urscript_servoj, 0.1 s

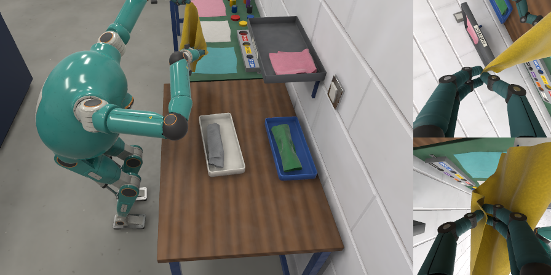R joints 117 54 -60 118 72 -40 -66, 479 133 236, 31 87 -39, -95 27 -17, 0, tips 0 -6 143, 12 8 145, -12 8 145. L joints 132 91 -35 126 -94 82 -151, 453 177 449, 89 -34 -31, -11 50 -86, 0, tips 0 6 144, 12 -7 146, -12 -4 145. Torso joints 366. Base. Camera 451 -1133 1045, 4 68 -74, 100 -6 -1
servoj([2.0363, 0.9506, -1.0550, 2.0564, 1.2523, -0.6906, -1.1553]) # right
rq_move(255) # right
set_thumb([0.000, -0.006, 0.143]) # right
set_index([0.012, 0.008, 0.145]) # right
set_middle([-0.012, 0.008, 0.145]) # right
servoj([2.3086, 1.5937, -0.6154, 2.1936, -1.6324, 1.4274, -2.6412]) # left
rq_move(255) # left
set_thumb([0.000, 0.006, 0.144]) # left
set_index([0.012, -0.007, 0.146]) # left
set_middle([-0.012, -0.004, 0.145]) # left
set_torso([0.366])
set_base([0.000, 0.000, 0.0000])

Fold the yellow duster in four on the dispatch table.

servoj([2.0624, 0.9670, -1.0668, 2.0484, 1.2859, -0.7127, -1.2141]) # right
set_thumb([0.000, -0.003, 0.142]) # right
set_index([0.012, 0.005, 0.144]) # right
set_middle([-0.012, 0.005, 0.144]) # right
servoj([2.3085, 1.5790, -0.6291, 2.1834, -1.6454, 1.4448, -2.6476]) # left
set_thumb([0.000, 0.002, 0.142]) # left
set_index([0.012, -0.003, 0.144]) # left
set_middle([-0.012, -0.002, 0.144]) # left
set_base([0.000, 0.000, 0.0001])
